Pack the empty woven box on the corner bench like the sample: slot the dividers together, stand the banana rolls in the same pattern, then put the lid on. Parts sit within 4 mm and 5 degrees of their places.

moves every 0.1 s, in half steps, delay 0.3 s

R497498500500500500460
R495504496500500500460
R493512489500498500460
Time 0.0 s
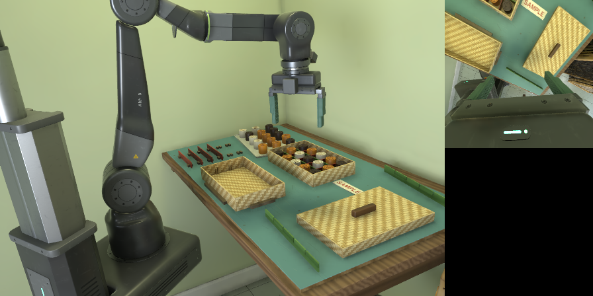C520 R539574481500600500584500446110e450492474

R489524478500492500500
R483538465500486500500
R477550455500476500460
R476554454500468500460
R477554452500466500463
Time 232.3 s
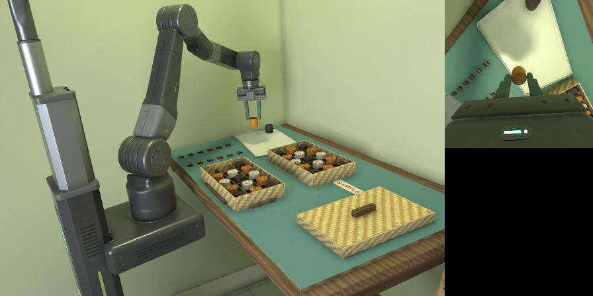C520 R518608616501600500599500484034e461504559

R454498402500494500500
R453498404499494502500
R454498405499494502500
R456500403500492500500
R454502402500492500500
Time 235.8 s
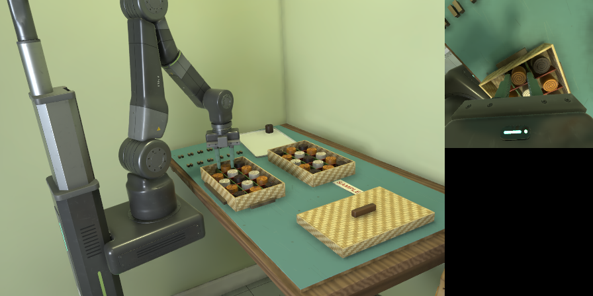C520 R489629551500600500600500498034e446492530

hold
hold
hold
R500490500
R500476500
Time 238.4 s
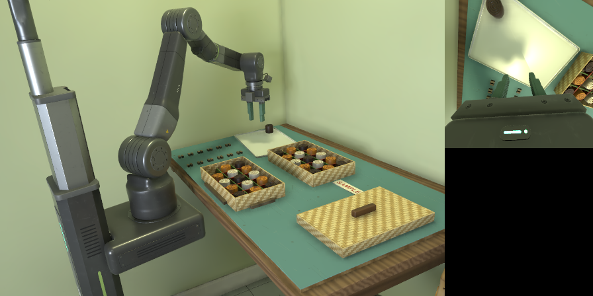C520 R526611629500600500573500432042e469514571

R542528584501522498500
R533538567501516498500
R526546547503510500500
R515542526503506500500
R505532509
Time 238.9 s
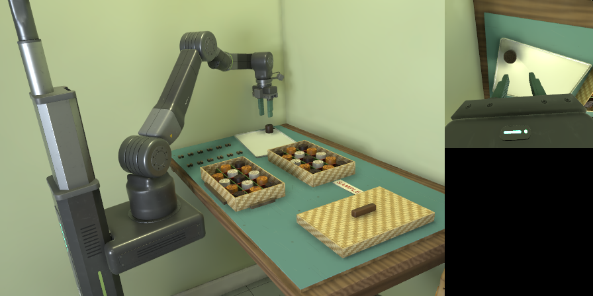C520 R537616654500600499556499417042e478536589

R502518501
R501510498
R500502497
hold
hold
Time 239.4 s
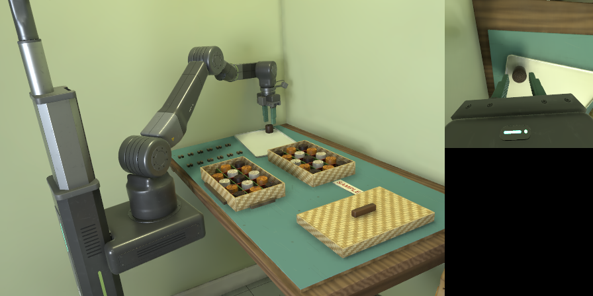C520 R540626659500600500552500415042e480543593

hold
hold
R498498496
R499496494
hold
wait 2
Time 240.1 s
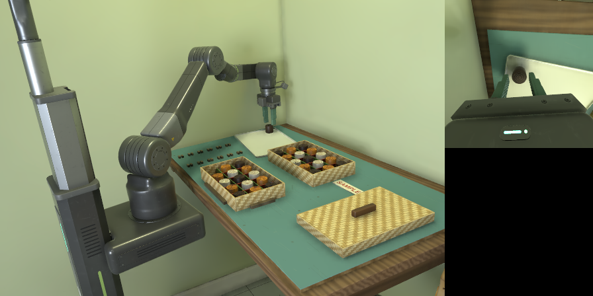C520 R540626659500600500553500415042e480542593

R498508496
R498518496500500500491
R500516497
R500510497
hold
hold
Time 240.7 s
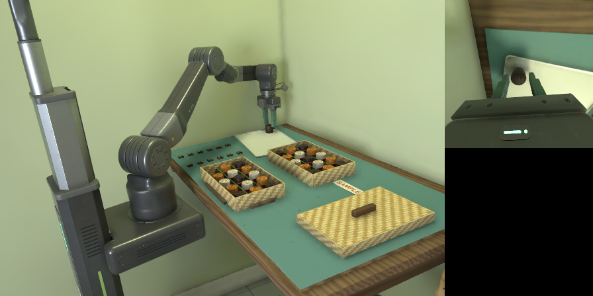C520 R540629659500600500553500415037e480543593

hold
hold
R500500497
hold
hold
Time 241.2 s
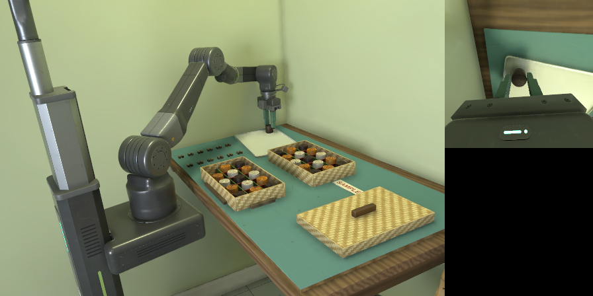C520 R540629659500600500553500415034e480543593

R500488497
R500474497
R500452497
R498438496
R490434481500502500500
R478438464500504500500
R466450441500510500500
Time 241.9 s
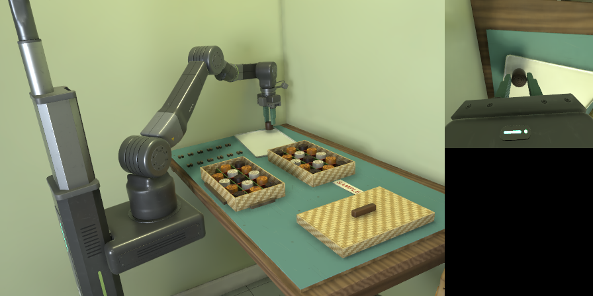C520 R540622658500600500553500415034e480540592

R454464420500514500500
R450476409500520500500
R449486408500522500500
R448494410500524500500
R448496410500524500500
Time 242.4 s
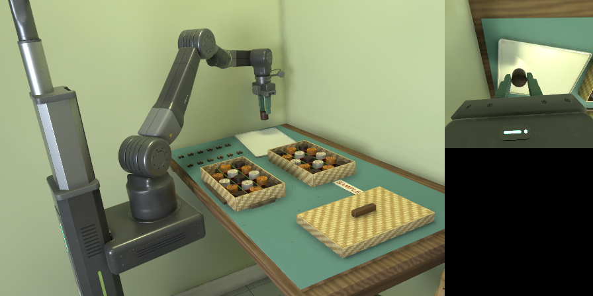C520 R532609644500600500545500411034e471519577

R447496407499524502500
R447498407499524502500
R448498410500522500500
R448498410500522500500
R448498410499524502500
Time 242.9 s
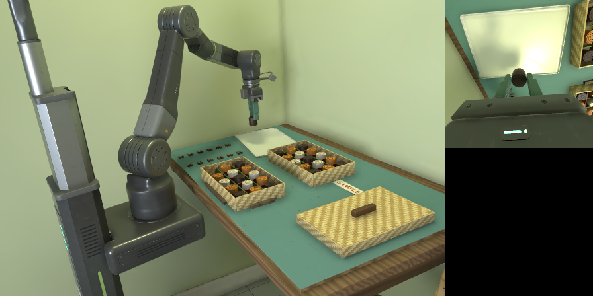C520 R518608618500600500523500403034e460504558

R448498410499524502500
R448498410500524500500
R448498410498524499500
R446498408497524500500
R448498410499524502500
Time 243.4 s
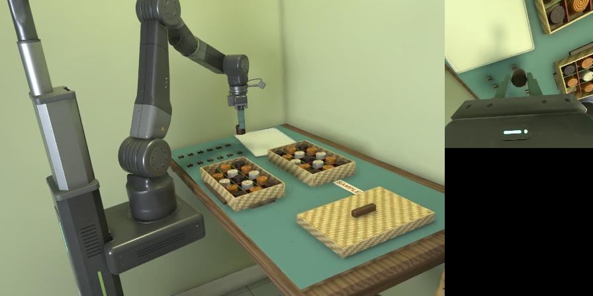C520 R506608595500600501502501400034e451496543

R448500410500522500500
R448504410500522500500
R448508410499522502500
R452514414499520502500
R456522425500514500500
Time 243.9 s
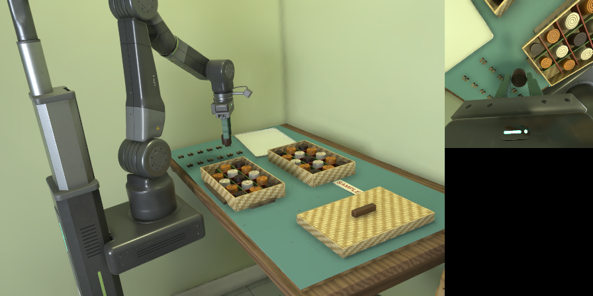C520 R490608567500600500477501403034e435490519

R465530439500508500500
R479532462
R491530482
R497520495
R500510500
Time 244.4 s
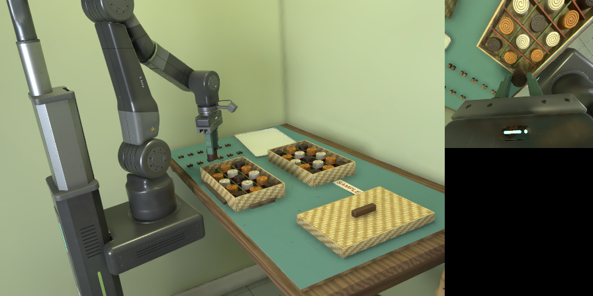C520 R479614547500600501464501407034e427490509

hold
hold
hold
hold
hold
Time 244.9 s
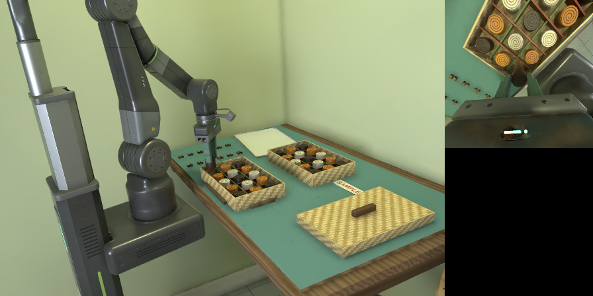C520 R478618545500600500464500407034e429490511

R500502503
hold
R502500501
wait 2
R500510500
R500520500
R500534500
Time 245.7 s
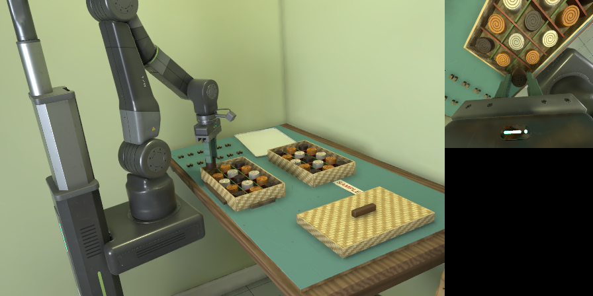C520 R478618546500600500464500407034e429490511

R500542500
R500536500
R500524500
R500514500
R500506500500500500503
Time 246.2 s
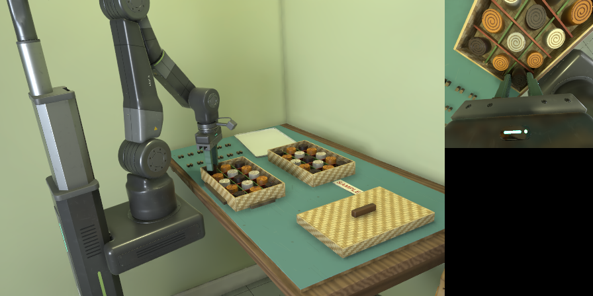C520 R478627546500600500464500407034e437490521

hold
hold
hold
hold
hold
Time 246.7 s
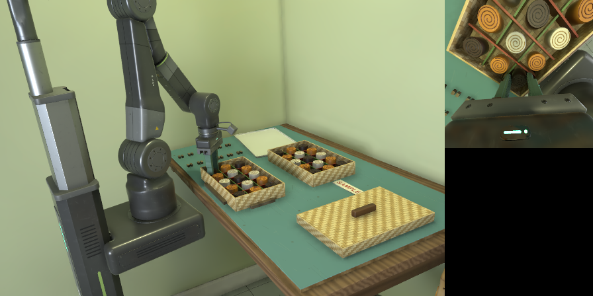C520 R478629546500600500464500407034e439490523

hold
R500490500
R501474498
R504454495
R510440488500498500497
R533440470500496500500
R555448449500492500500
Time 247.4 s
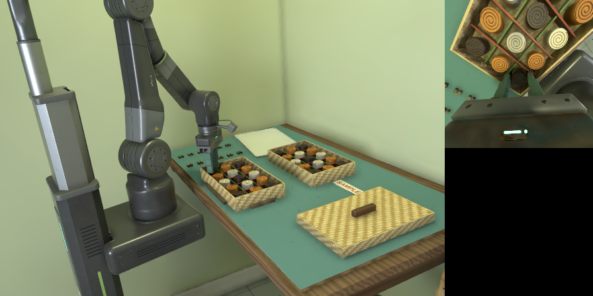C520 R479625546500600500464500407037e433490517

R571464437497486500500
R579480430497482500500
R581492427498480499500
R583496426498480499500
R583500426498478499500
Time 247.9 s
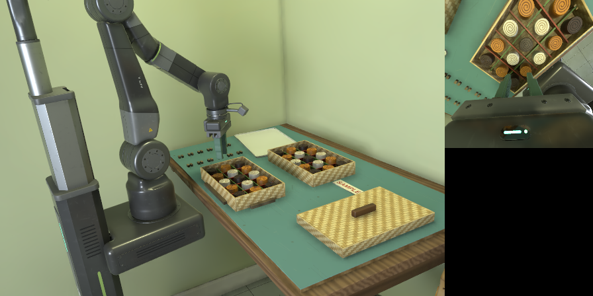C520 R492612534500600501472501404034e430490513

R583502426498478499500
R581502424498480499500
R581502424498480499500
R581502424498478499500
R581502427497478500500
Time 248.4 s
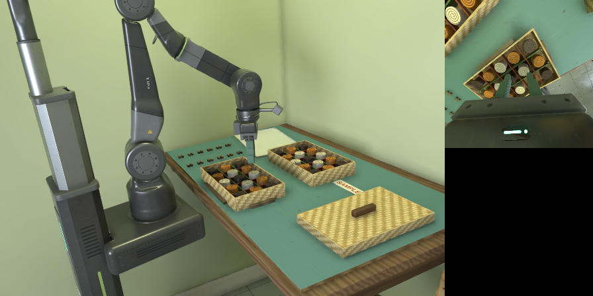C520 R515611514500600501492501400034e448491517

R581502427497480500500
R581502427498480499500
R580502426498478499500
R579502427498478499500
R579502427498480499500
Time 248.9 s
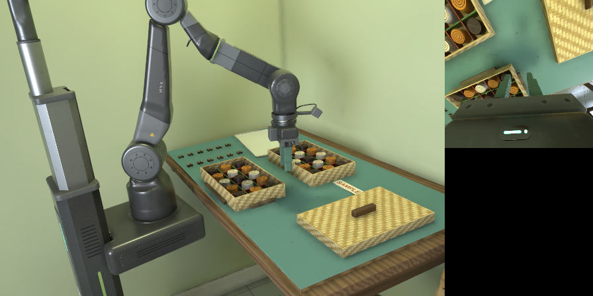C520 R538611494499600501512501401034e470497512

R579504427498480499500
R577512429501480498500
R575522432501482498500
R564534442498488499500
R550544453498492499500
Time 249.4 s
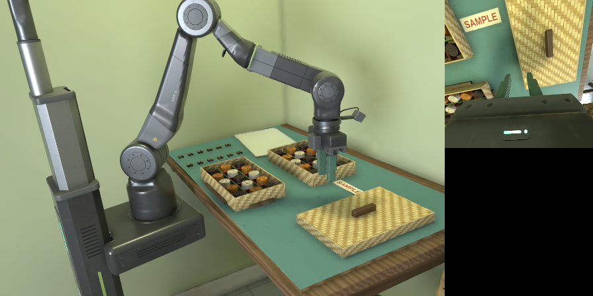C520 R561612474499600500532500405034e490508502

R529542472
R512534489498498499500
R503520497
R498512499
hold
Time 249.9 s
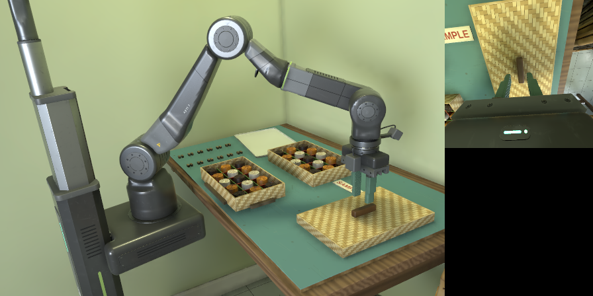C520 R575622461499600501540501408034e502518496

hold
hold
hold
hold
R496496502
hold
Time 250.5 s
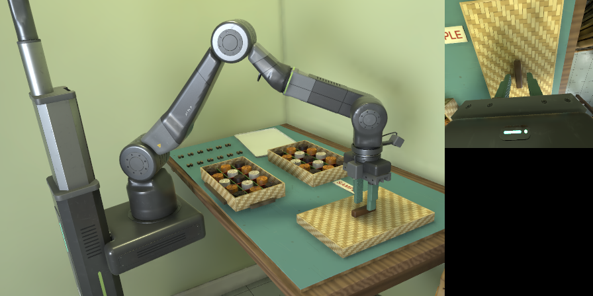C520 R576625461500600500541500409034e504520496

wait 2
R496508502
R496518502
R497522500
R497518500
R496512502
